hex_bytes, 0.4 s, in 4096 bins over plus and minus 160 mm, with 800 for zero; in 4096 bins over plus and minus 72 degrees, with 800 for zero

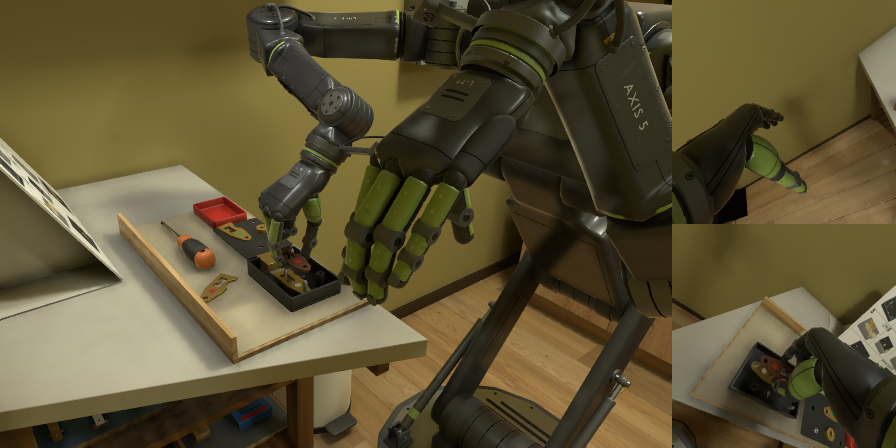R -55 405 708, 0 100 0, -80 0 -60, 15, tips 15 26 124, 16 66 125, 6 45 63, -10 43 56, -22 42 51. L 64 205 371, 0 100 0, 80 0 60, 96, tips 15 12 123, 21 -106 124, 4 -106 125, -13 -107 122, -28 -104 102. Base. Camera 470, 1 44 90, 100 -2 0

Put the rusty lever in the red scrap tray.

7A37F57F080280080EFFA800800800800800800800800800800800800800800800800800800800800800000800800800800800800800800800800800800800800800800800800
